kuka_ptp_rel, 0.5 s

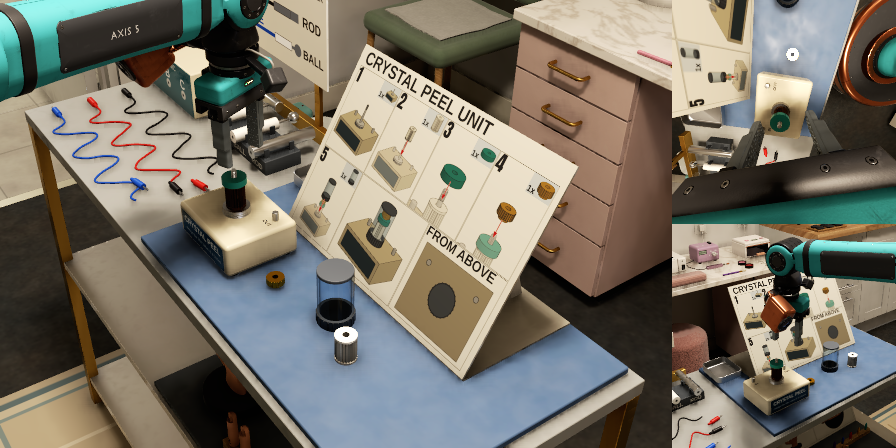R joints 0 -5 101 0 83 -93, 607 -4 194, 0 -1 -100, -100 -5 0, 57. Camera -167 -750 820, 65 49 -58, 60 -80 0

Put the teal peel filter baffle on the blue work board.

PTP_REL {A1 -1.67, A2 0.77, A3 1.81, A4 -0.01, A5 -2.61, A6 1.68}
